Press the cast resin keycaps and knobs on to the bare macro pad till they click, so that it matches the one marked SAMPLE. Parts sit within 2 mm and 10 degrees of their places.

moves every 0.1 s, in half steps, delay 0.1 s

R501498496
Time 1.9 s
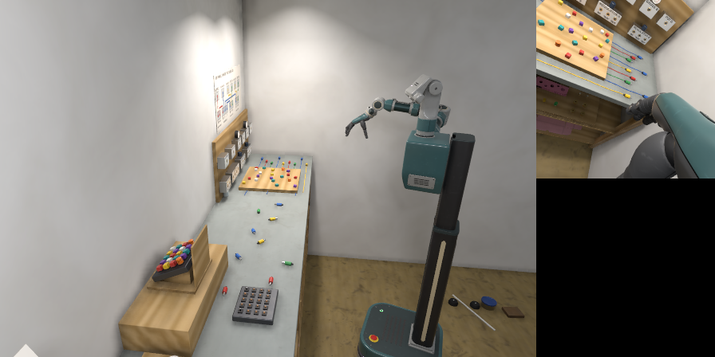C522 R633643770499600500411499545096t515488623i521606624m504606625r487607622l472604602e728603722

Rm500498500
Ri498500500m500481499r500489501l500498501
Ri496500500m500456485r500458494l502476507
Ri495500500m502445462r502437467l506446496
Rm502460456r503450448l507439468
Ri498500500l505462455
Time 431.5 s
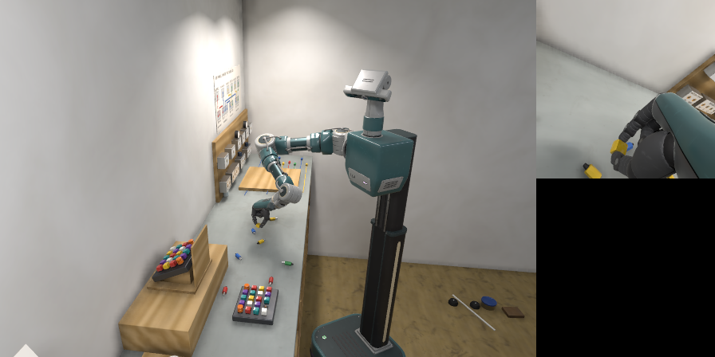C522 R489686580483598511418480554005t515532624i515560626m507544566r490542559l479541554e499618636

R513498384501484502500e498512397
R514500386501486502500e505514399
R514500386502486501500e511508397
R515498384502484501500e516506402
R515498384501484502500e523504402
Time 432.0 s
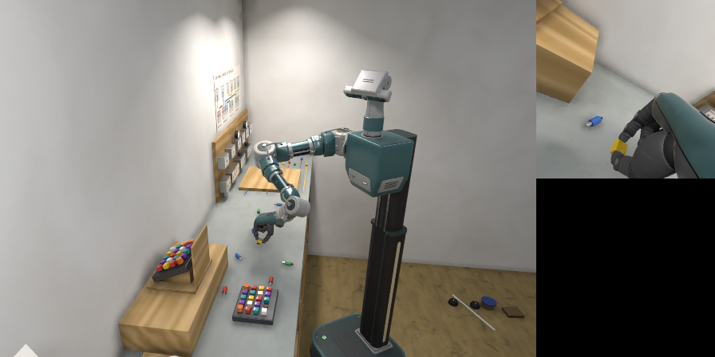C522 R492686550481598511412478543005t515532624i515560626m507544566r490542559l479541554e498619607

R516500386501484502500e527504410
R516500386501484502500e533504410
R516502386501484504500
R515504384501484504500e547530416
R515508384501484502500e555554422
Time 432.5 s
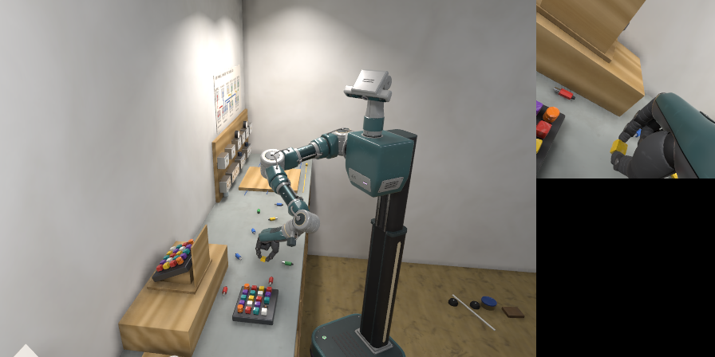C522 R495686520478597510408476529005t515532624i515560626m507544566r490542559l479541554e506620583

R514514394501486502500e559562436
R513520413501488502500e559556442
R510522439501490502500e548544462
R505520465e531532479
R501514487499496502500e515520494
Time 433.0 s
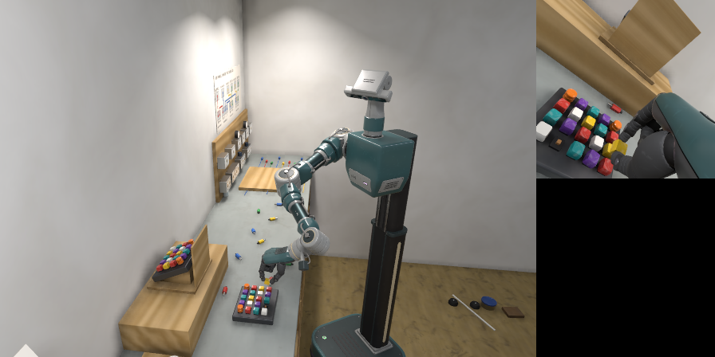C522 R498691495476597510405475518005t516532624i515560626m507544566r490542559l479541554e520633566

Rt500505499i501493498
R501500502
hold
hold
hold
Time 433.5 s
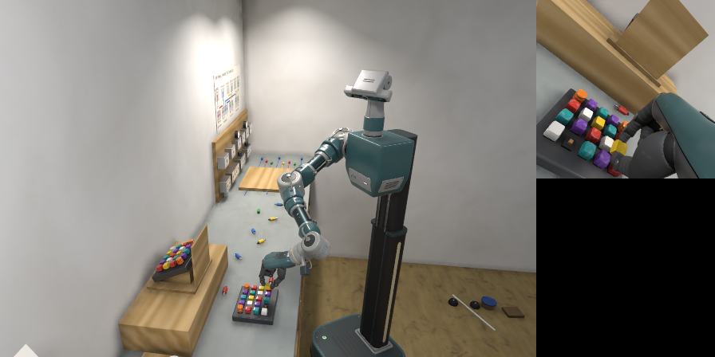C522 R498693493475596509405474517006t515531624i516560626m507544566r490542559l479541554e522636565

hold
R504500505
R504500507
hold
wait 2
B502503500
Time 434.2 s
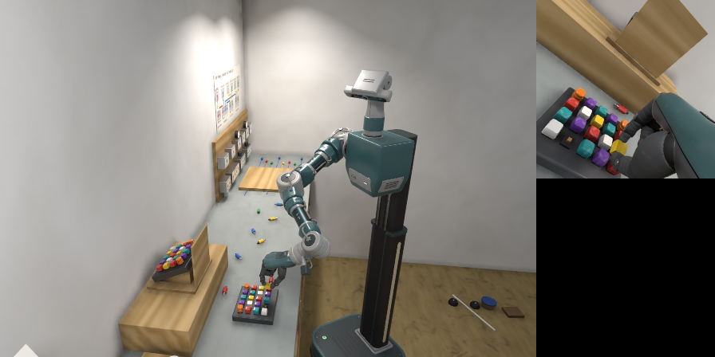C522 R498693494475596509405474517006t515531624i516560626m507544566r490542559l479541554e522636566

B509513500
B517525500
B521532500
B519528500
B511516500
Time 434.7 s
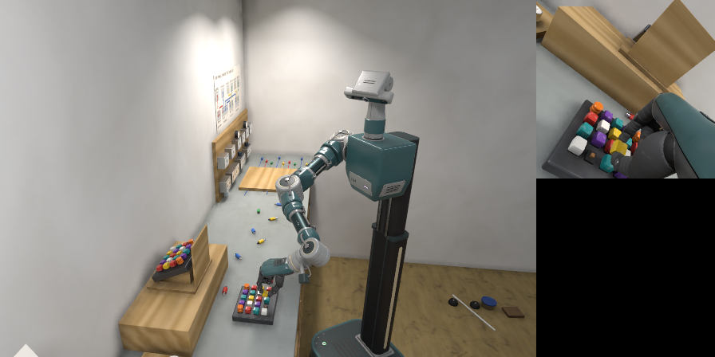C522 R496693482475597509405474517006t515531624i516560626m507544566r490542559l479541554e520636556

hold
hold
hold
hold
hold
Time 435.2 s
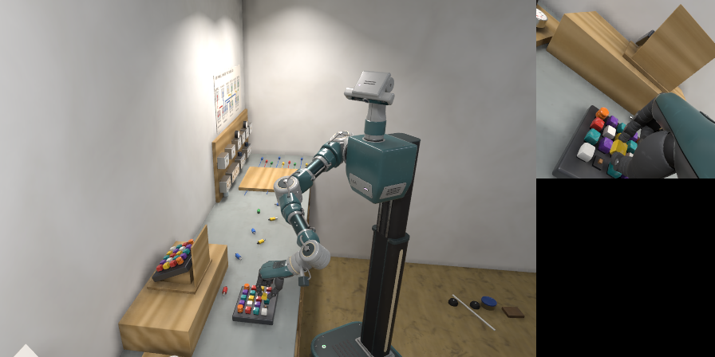C522 R496692480475596509405474517006t515531624i516560626m507544566r490542559l479541554e519636552

hold
hold
hold
hold
R501498502
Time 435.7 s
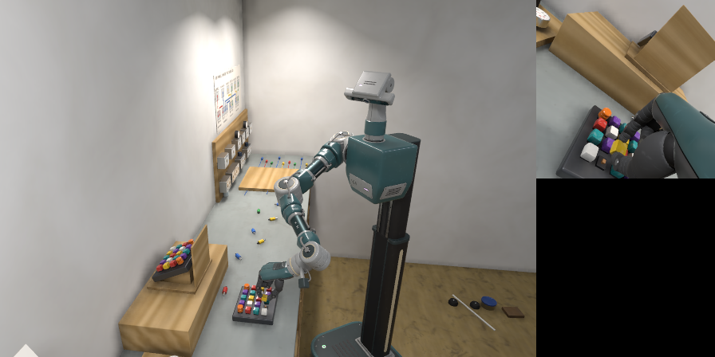C522 R496693479475596509405474517006t515531624i516560626m507544566r490542559l479541554e519636551

R504508501
R509528502499498504500e513528503
R511540501497496505500e518544505
R507530502e514536504
R502516501e509522502
R502508499501500502500e510516499
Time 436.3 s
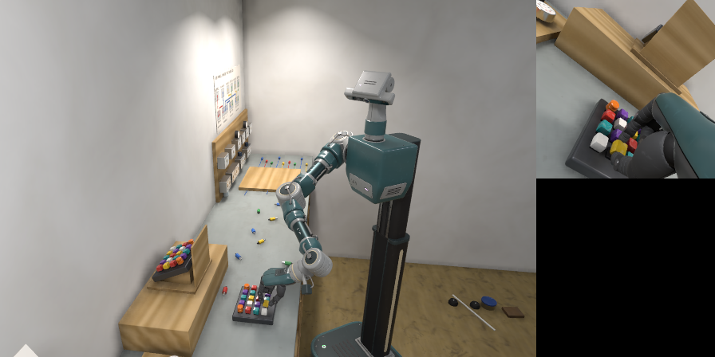C522 R497699479473596508405472515006t515531624i516560626m507544566r490542559l479541554e522642552

R502508501e508514500
hold
hold
Rt500505499i501495498
Rt500502500i500498500
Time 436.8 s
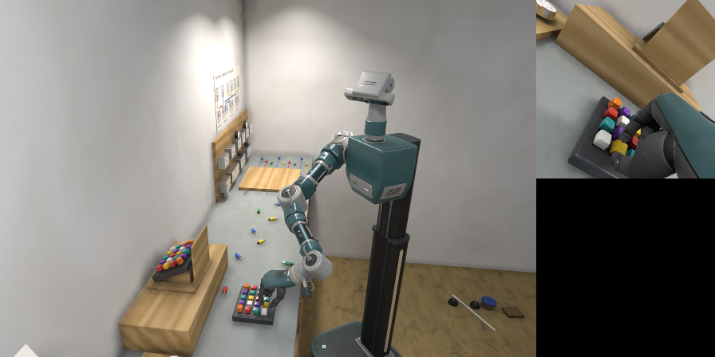C522 R497701480472596508405472515006t515531624i516559626m507544566r490542559l479541554e523645553

Rt500499500i500501500
hold
Rt500498500i500502500
Rt500498500i499503500
Rt500497500i499505500
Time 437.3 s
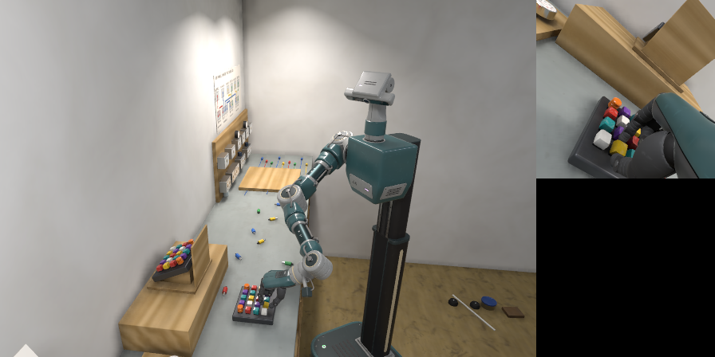C522 R497701480473596508405472515008t515529624i516560625m507544566r490542559l479541554e523645553

Rt500498500i499506500
Rt500501500
Ri499506501
Ri499506502
Ri499506502
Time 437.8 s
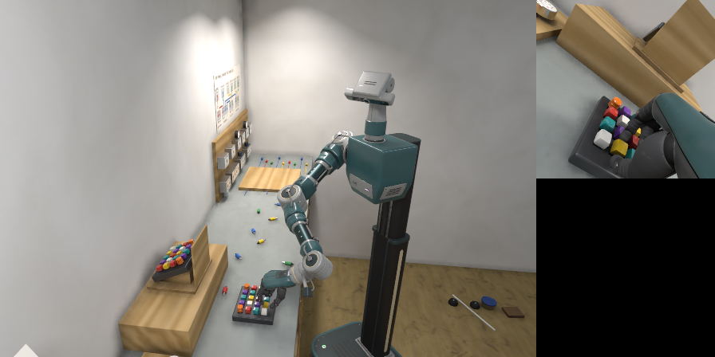C522 R497701479473596508405472515010t515528624i515562624m507544566r490542559l479541554e523645553

Ri499507502
Ri499507501
hold
Ri499508501
hold
hold
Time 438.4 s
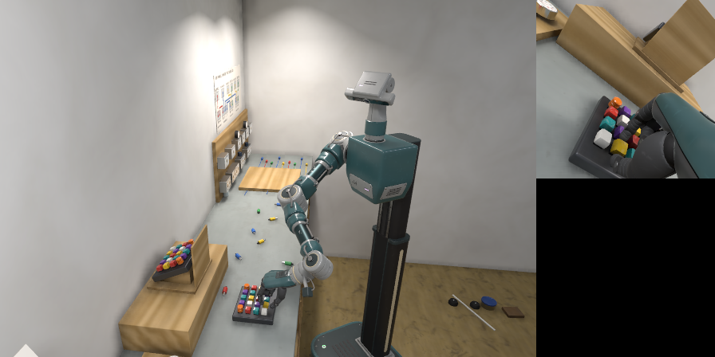C522 R497701479473596508405472515010t515528624i515562625m507544566r490542559l479541554e523645553

R500496500i498509502
R502492501
R501488502498500492500
R499484502495500483500
R505482503493500473500t500499500i500498499m500500502r500499503l500500502
R509482502490500465500i501495499r500499505l500500503
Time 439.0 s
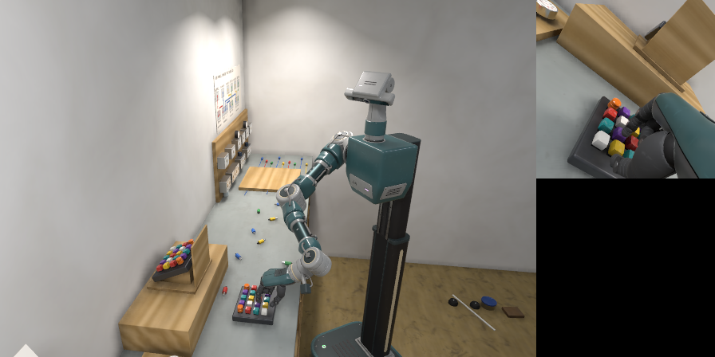C522 R497699479478597506404478516014t515529624i514571627m507544566r490542559l479541554e521644554

R513486501492500463500i501495499m500500502l500500503e480490518
R513492501493500467500m500500502r500499503e479482514
R510496499494500479500m500500502r500500502l500500502e486486508
R506498500497500490500m500500502r500500502
Rm499500502
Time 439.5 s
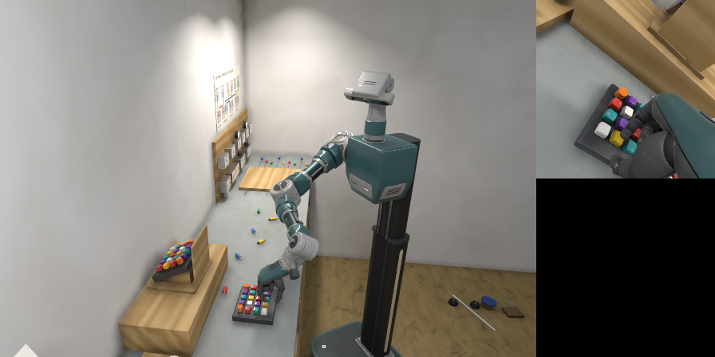C522 R500696479506600499402506517012t515528624i515566626m507544569r490540565l478541557e516641558

Rm499500502l500499501
Rm500500502
R502504501m500500502
R504508501m500500502l501499501e499494496
R504512501m500500502e497490497
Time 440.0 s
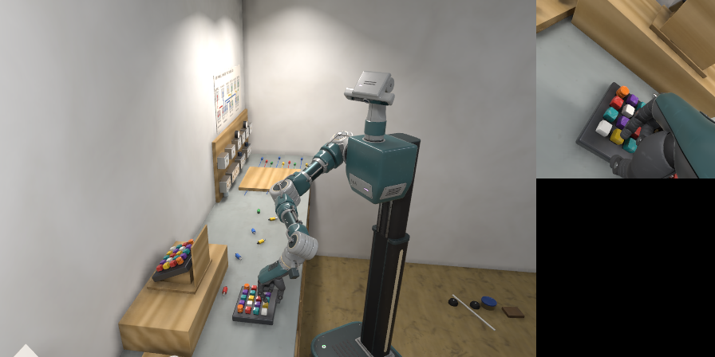C522 R501697479507600499402507516012t515528624i515566626m506543572r490540566l478540559e516641558

R502510499e497488497
R502508501
R502506501
R502496501
R502484501i500501500
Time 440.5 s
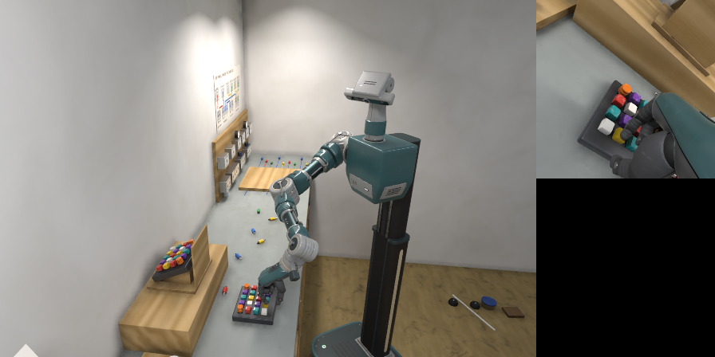C522 R501698479506600499402507516011t515528624i515565626m506543574r490540566l479539560e516640558

R500482500
hold
hold
hold
R502490501t500496500i500504500
R504478501t500490500i500509500
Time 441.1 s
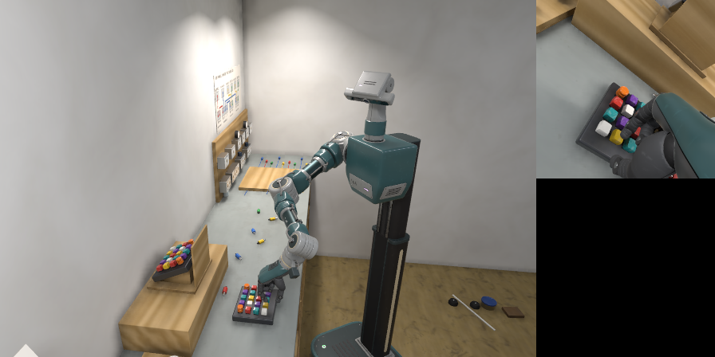C522 R501696479507600499402507516012t515528624i515566626m506543574r490540566l479539560e515639558

R506462507t500486500i500514500
R510452514t500484500i499516500e479466508
R520442534t500489500i500511500e467452522
R531436552e459442532
R540440568e457438541
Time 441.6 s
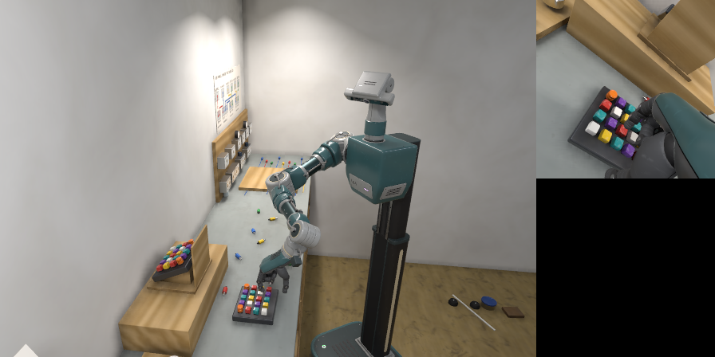C522 R503686482507600499402507516039t515510625i515584626m506543574r490540566l479539560e511632560

R546444575e460428542
R549450580e466420541
R550456582e471412539
R545466573e479418531
R537474558
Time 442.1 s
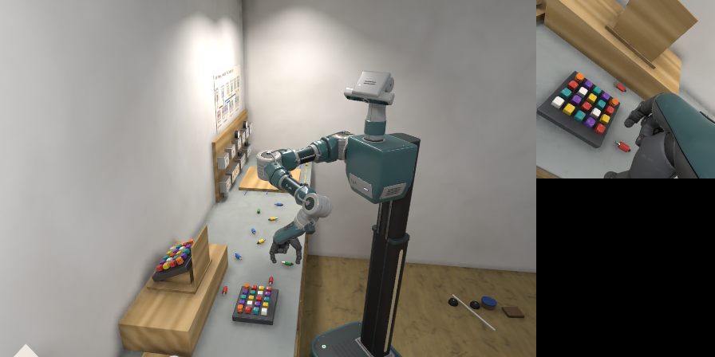C522 R515672501506600498402506516041t515508625i515586626m506543574r490540566l479539560e501613571

R524486533e497454511
R510496512e501470502
hold
hold
hold
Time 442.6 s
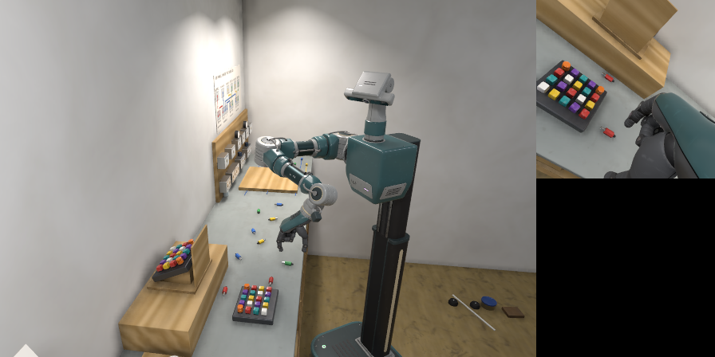C522 R519668509507600499402507517041t515508625i515586626m506543574r490540566l479539560e500603574

hold
R506500498
hold
hold
hold
hold
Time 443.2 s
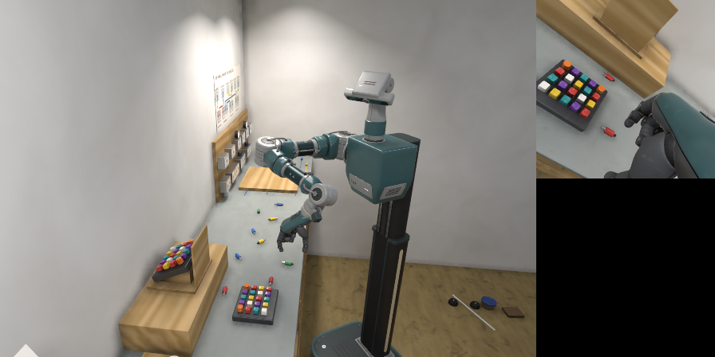C522 R520668509507600499402507517041t515508625i515586626m506543574r490540566l479539560e500603574

hold
hold
hold
hold
hold
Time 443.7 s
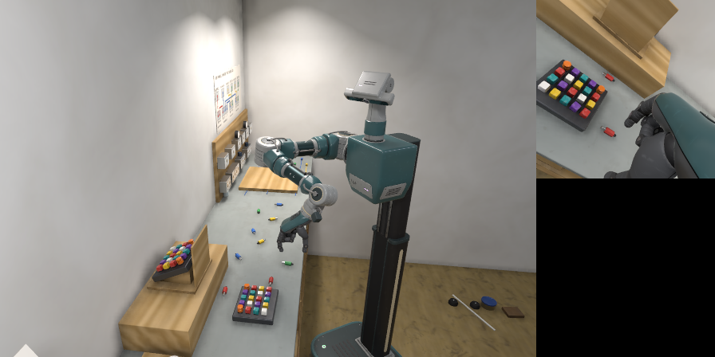C522 R520668509507600499402507517041t515508625i515586626m506543574r490540566l479539560e500603574

hold
hold
hold
hold
hold
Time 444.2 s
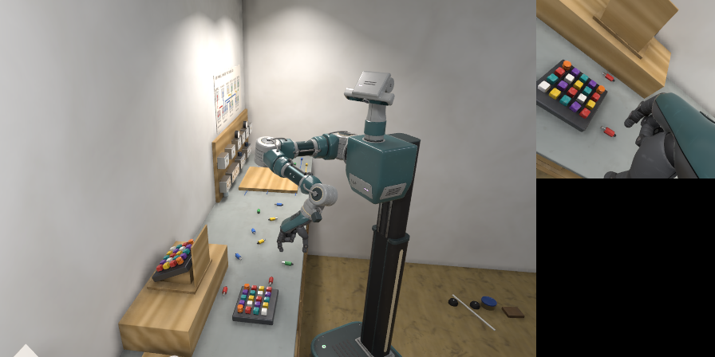C522 R520668509507600499402507517041t515508625i515586626m506543574r490540566l479539560e500603574

done
